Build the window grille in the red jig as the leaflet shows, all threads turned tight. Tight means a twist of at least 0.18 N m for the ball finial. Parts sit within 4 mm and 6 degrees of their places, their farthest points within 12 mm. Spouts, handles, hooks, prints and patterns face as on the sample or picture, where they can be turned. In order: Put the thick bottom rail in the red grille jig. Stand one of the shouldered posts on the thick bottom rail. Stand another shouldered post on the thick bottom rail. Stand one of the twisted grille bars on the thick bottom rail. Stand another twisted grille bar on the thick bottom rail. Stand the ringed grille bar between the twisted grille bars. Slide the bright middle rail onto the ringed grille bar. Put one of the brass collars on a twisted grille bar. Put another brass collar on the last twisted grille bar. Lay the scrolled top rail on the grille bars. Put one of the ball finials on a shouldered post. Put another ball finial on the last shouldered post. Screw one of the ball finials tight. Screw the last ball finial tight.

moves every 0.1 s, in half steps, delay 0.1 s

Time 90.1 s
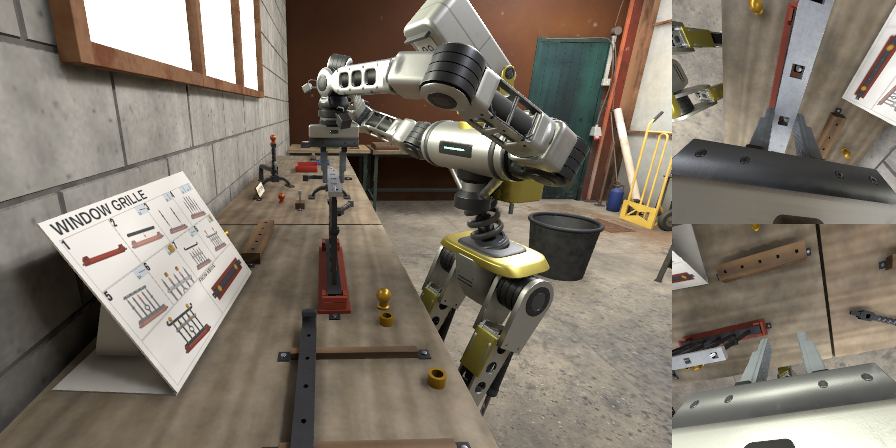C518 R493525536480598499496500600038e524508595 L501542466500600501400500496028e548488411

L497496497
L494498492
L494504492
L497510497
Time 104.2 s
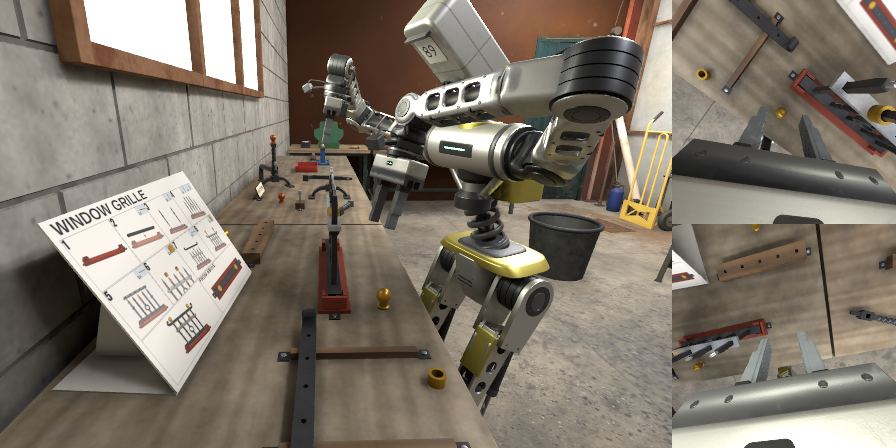C518 R493525536480598499496500600038e524508595 L526557418474595485449500586045e587496369

L533546410500478500500e572540466
L533548412499478497500
L531550411498478499500
L531552411500476500504
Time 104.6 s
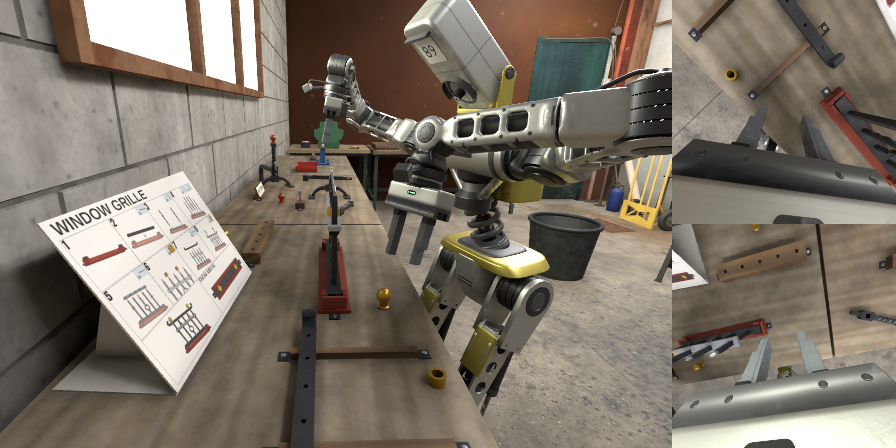C518 R493525536480598499496500600038e524508595 L532566401477596482437500578048e598502363

L530554413500474500500
L528556414498472499500
L525556422498470499500
L521552433500470500500
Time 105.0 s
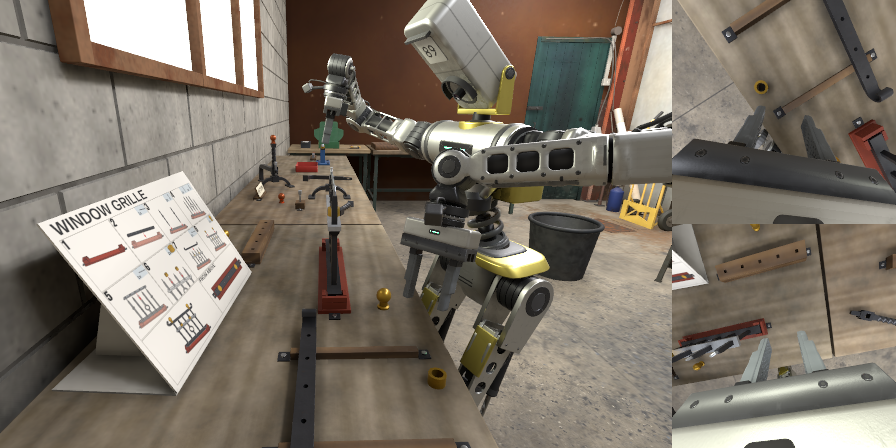C518 R493525536480598499496500600038e524508595 L540579380482596477422500563052e613514360

L514540456500472500500
L508526475500476500500
L501514490
hold
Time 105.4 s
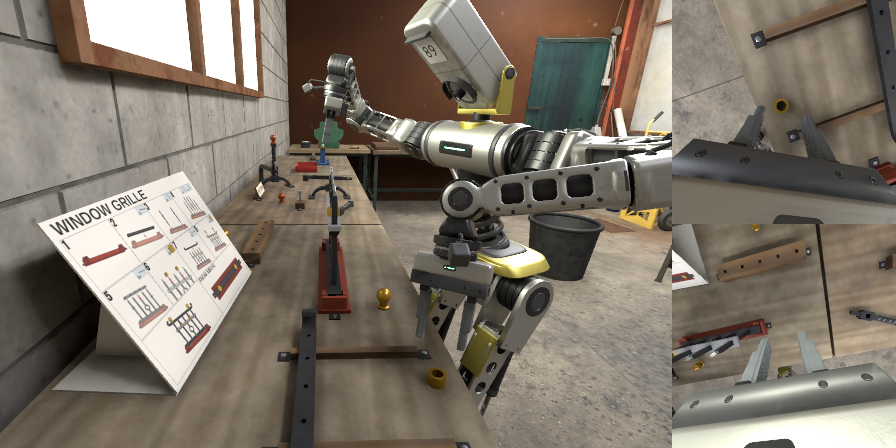C518 R493525536480598499496500600038e524508595 L542586372486596474412500548052e615516360

hold
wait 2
L500506500
L501518498
L499534496
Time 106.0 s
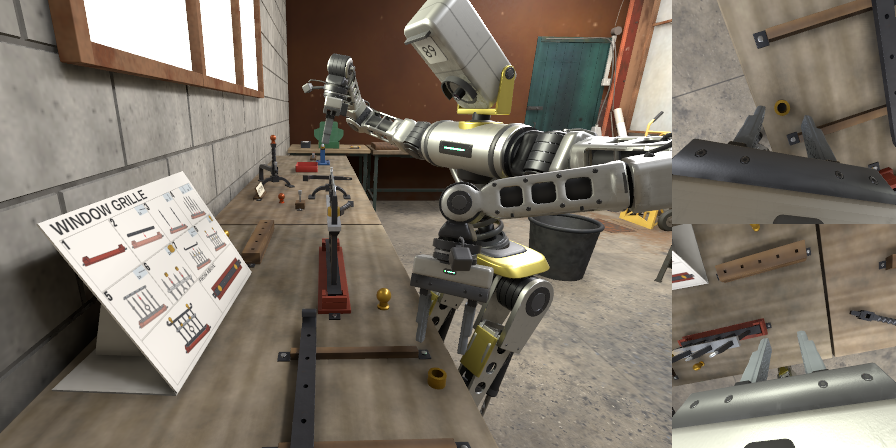C518 R493525536480598499496500600038e524508595 L542587372486596474412500547052e615517360

L498546493
L498548493
L498544493
L497534497e490518499
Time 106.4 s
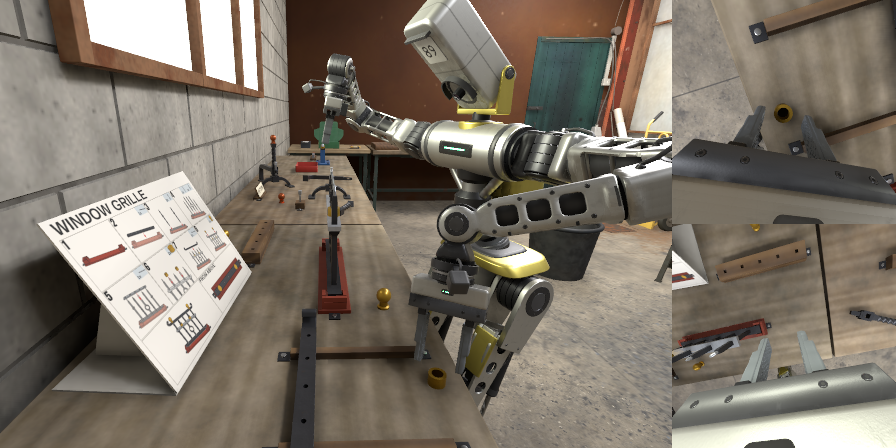C518 R493525536480598499496500600038e524508595 L542597370486596474412500547052e612519360

L499522497e494518500
L501510498
hold
L500500500
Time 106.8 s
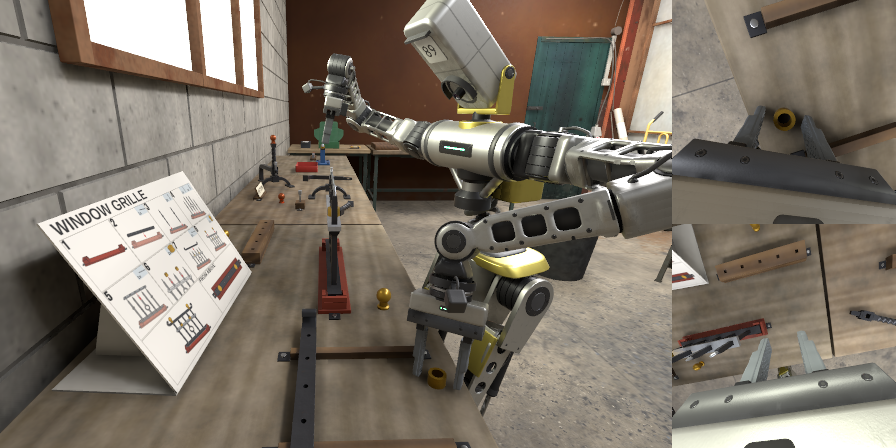C518 R493525536480598499496500600038e524507595 L542601370486596474412500547052e611521360

L500500500500498500460
L500500500500498500460
L500500500500500500465
hold
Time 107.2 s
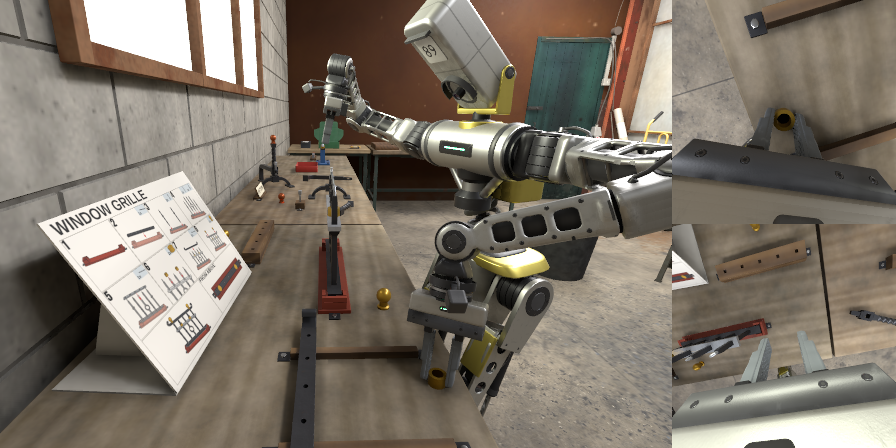C518 R493525536480598499496500600038e524508595 L542601370486596474411500546027e611521360

hold
hold
L500488500
L499474502500504500500
L495462509500514500500
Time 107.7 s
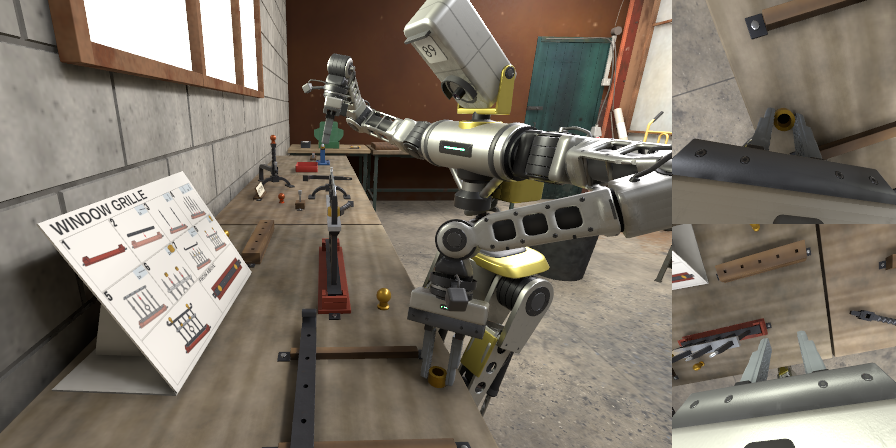C518 R493525536480598499496500600038e524508595 L542599370486596474412500547027e612521360

L491456520500526500500
L485446535500534500500
L480438550500536500500
L475432564500534500500
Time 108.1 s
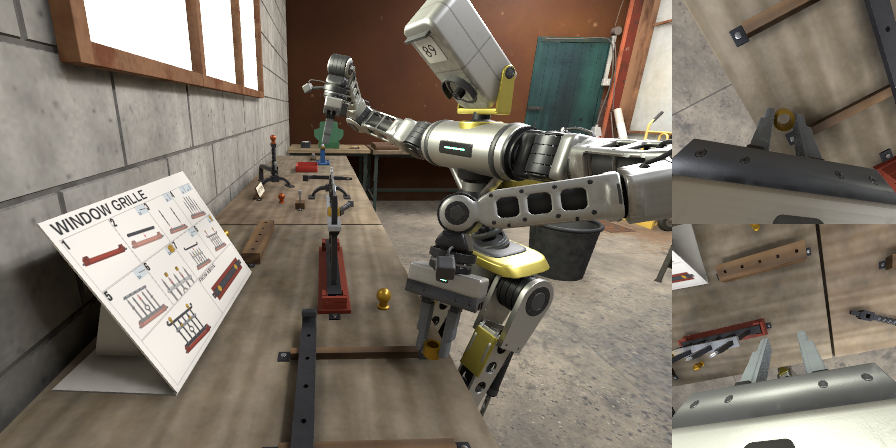C518 R493525536480598499496500600038e524507595 L539587377480596478425500566027e613518360

L473430571500532500500
L469432576500530500500
L469434578500528500500e444456509
L469434578500526500500e441454513
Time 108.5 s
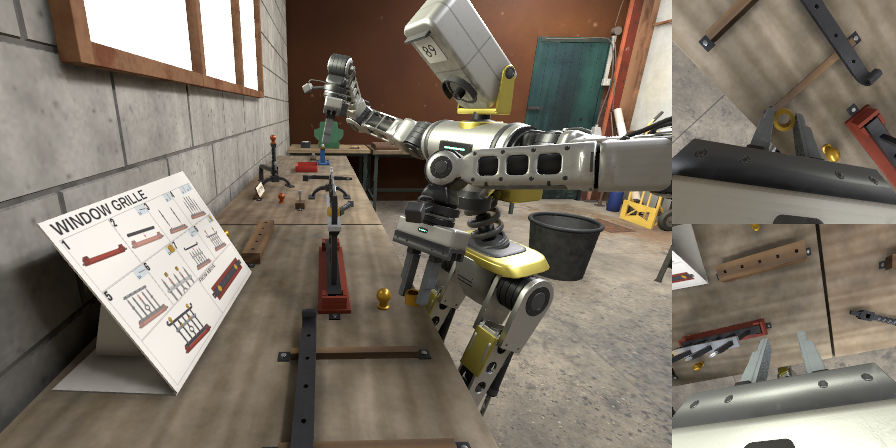C518 R493525536480598499496500600038e524507595 L533575391476595482439500579027e607514360

L470434579500524500500e440456516
L470438581500524500500
L467440582500524500500
L467440582500524500500
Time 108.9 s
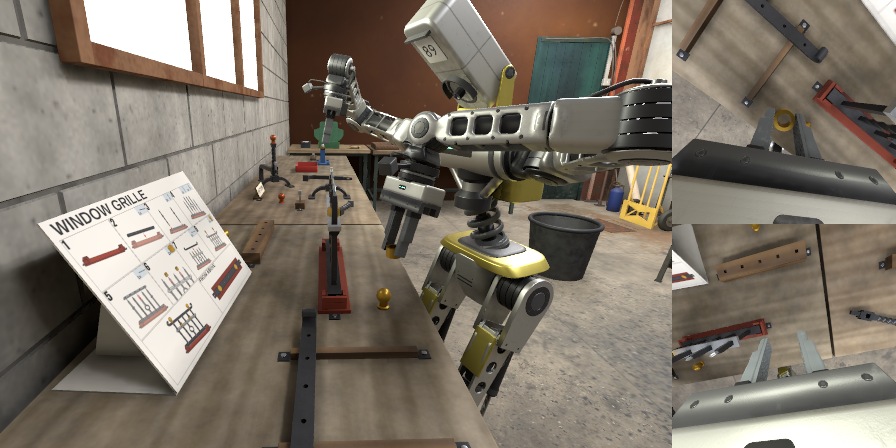C518 R493525536480598499496500600038e524507595 L527561408473595486455500589027e594504364

L469442584502522501500
L469444584502522501500e440456544
L466446586500522500500e440456550
L466448588500524500500e440462554
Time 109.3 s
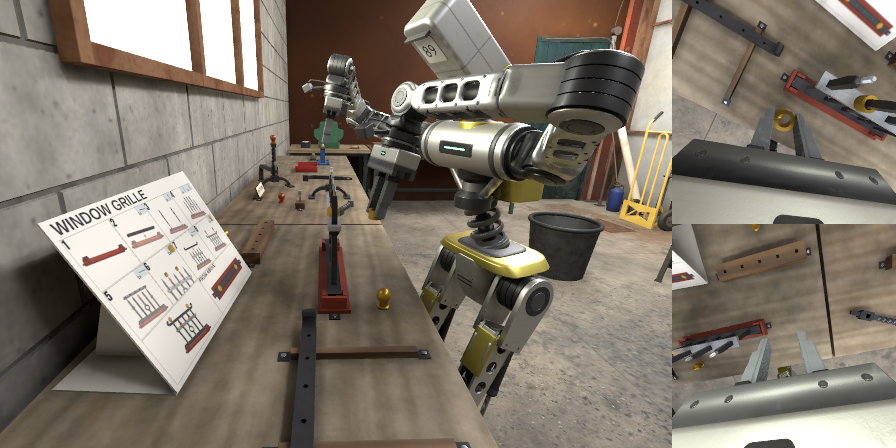C518 R493525536480598500496500600038e524508595 L520548426472595491471500596027e580496372

L467450588500524500500e442468555
L467452588500524500500e446470558
L467454590502524501500e448474563
L464460593502524501500e449478568
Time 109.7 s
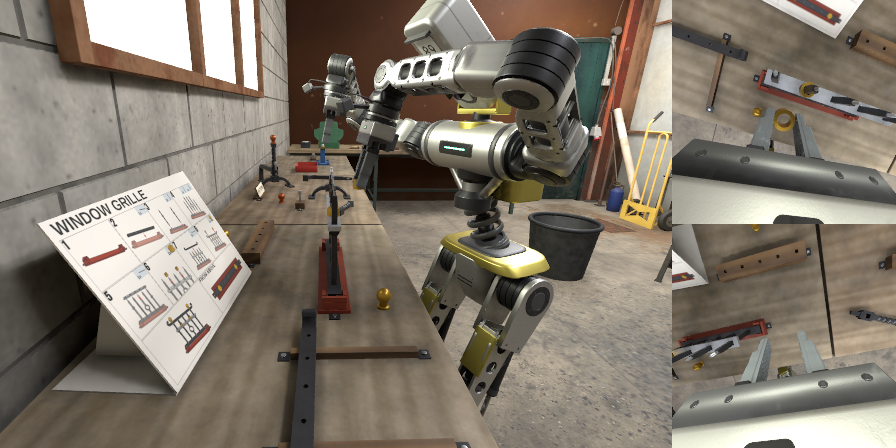C518 R493525536480598499496500600038e524507595 L513538445471596496488501599027e567488384

L464464593500526500500
L465468596500528500500
L465474596502528501500
L466486592502528501500
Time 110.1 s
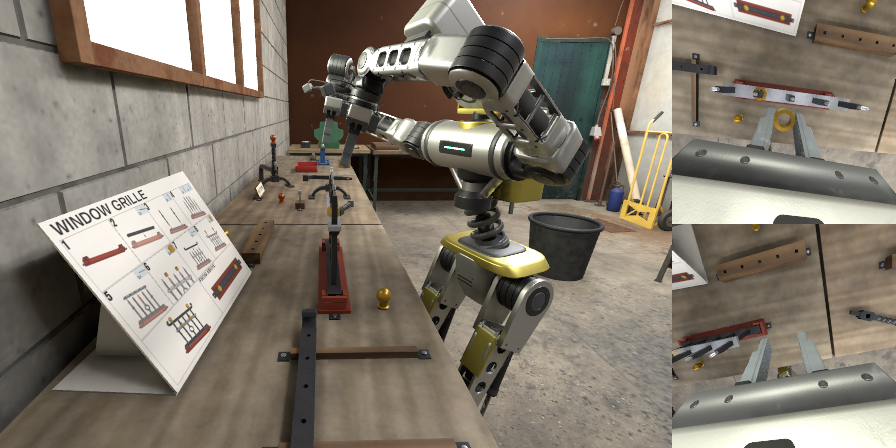C518 R493525536480598499496500600038e524507595 L505530465471596502507500600027e556484399

L470496581499526502500
L477500560499520502500
L486500537502514501500
L495500515502506501500
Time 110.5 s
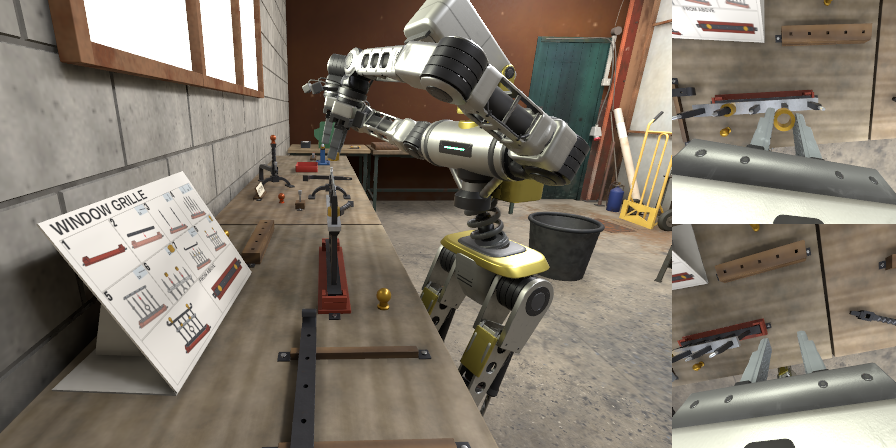C518 R493525536480598499496500600038e524507595 L499529481472596507525500597027e548486414

hold
L500500500
hold
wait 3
L501512498
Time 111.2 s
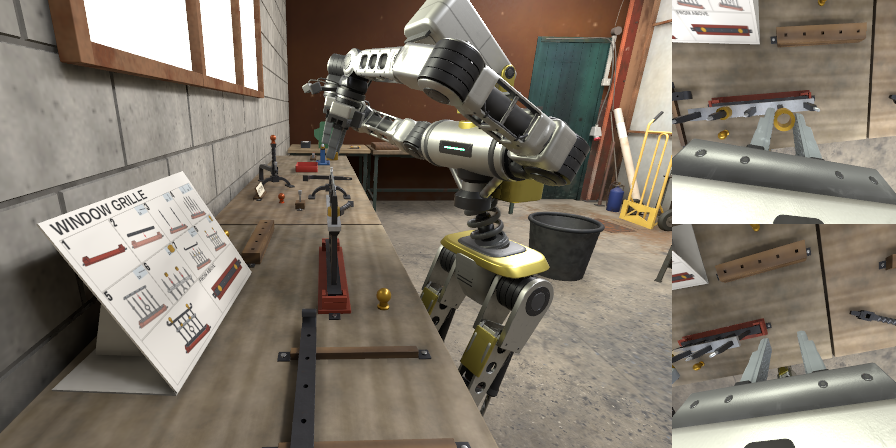C518 R493525536480598499496500600038e524507595 L499529482472596508526500597027e548486415

L501524498
L500536500
L500540500e497510497
L500538500
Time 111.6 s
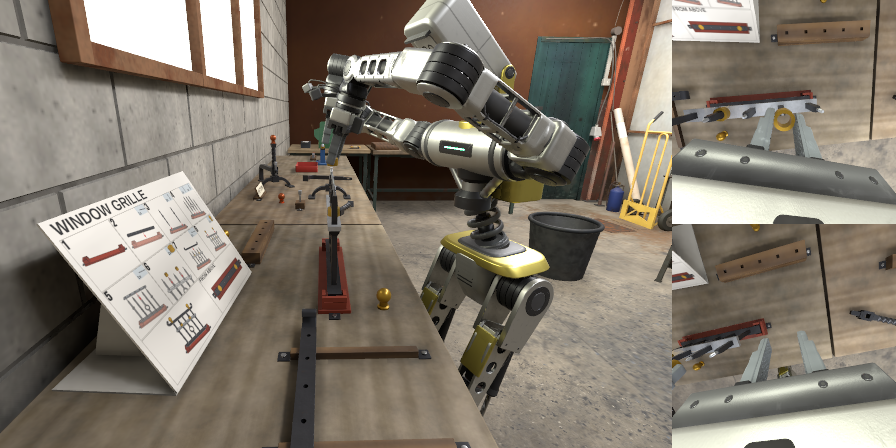C518 R493525536480598499496500600038e524507595 L499534482471596508526500597027e547488414

L500532500
L500526500
L500522500
L500512500
